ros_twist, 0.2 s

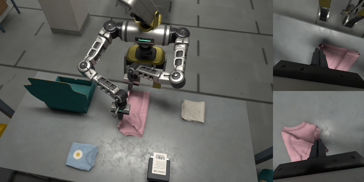R 511 -94 87, 18 -6 -98, 0 -100 6, 3. L 263 -75 56, 8 -14 -99, 1 99 -14, 3. Base. Camera 1004 83 1207, -53 -8 -84, -15 99 0

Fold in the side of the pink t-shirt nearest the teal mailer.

right_twist: {linear: {x: -0.001, y: 0.070, z: 0.015}, angular: {x: -0.16, y: 0.07, z: 0.00}}
right_gripper: {position: 0.004}
left_twist: {linear: {x: 0.000, y: 0.032, z: 0.005}, angular: {x: -0.20, y: 0.00, z: 0.00}}
left_gripper: {position: 0.003}
cmd_vel: {linear: {x: 0.000, y: 0.000}, angular: {z: 0.00}}
